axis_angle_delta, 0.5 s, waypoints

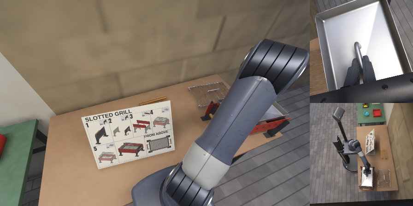R 281 -544 215, -6 -48 -87, -99 13 0, 9. Base. Camera 14 123 785, 61 -24 -75, -36 -93 0

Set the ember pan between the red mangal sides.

position: 0.0 0.0 -4.5; gripper: 0.0
base: 0.0 0.0 0.0
